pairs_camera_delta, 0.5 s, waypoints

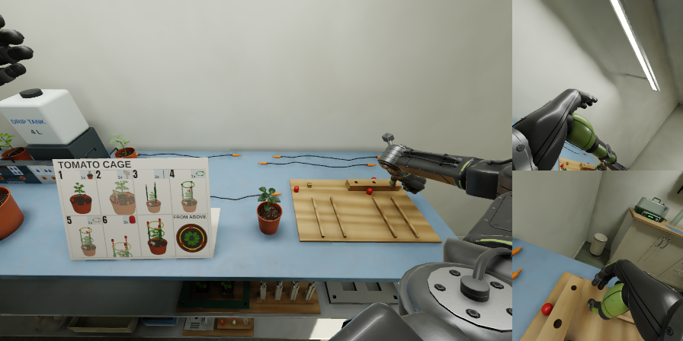R 525 54 761, 11 52 85, 99 0 -13, 26, tips 15 27 124, 23 67 125, 6 68 125, -10 40 66, -22 39 60. L -256 -98 185, 98 -18 10, 20 85 -49, 96, tips 15 12 123, 21 -106 124, 4 -106 125, -13 -107 122, -28 -104 102. Base. Head -30 40. Camera 1424, 0 -77 -64

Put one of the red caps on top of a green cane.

R: position x=-93 y=+1 z=+2 rotation rx=+4.8 ry=+3.0 rz=+2.0 thumb thumb_x=+0 thumb_y=+0 thumb_z=+0 ring ring_x=+0 ring_y=+0 ring_z=+0 little little_x=+0 little_y=+0 little_z=-1 | L: position x=+0 y=+0 z=+0 rotation rx=+0.0 ry=+0.1 rz=-0.1 | base forward=+0 left=+0 turn_left=+0.0
